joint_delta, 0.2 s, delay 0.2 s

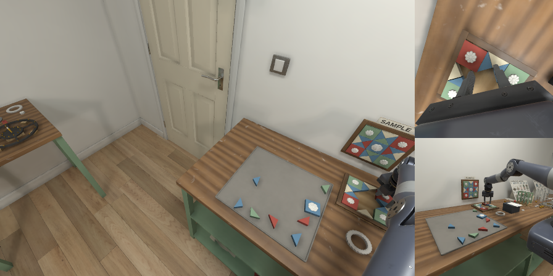R joints 7 84 18 -8 68 38, 771 -118 46, 15 -14 -98, -69 -73 0, 45. Torso joints 541. Base. Camera 5 206 771, 55 46 -70, 65 -76 0

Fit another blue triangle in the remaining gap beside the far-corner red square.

R445373739503379478495 B500500500
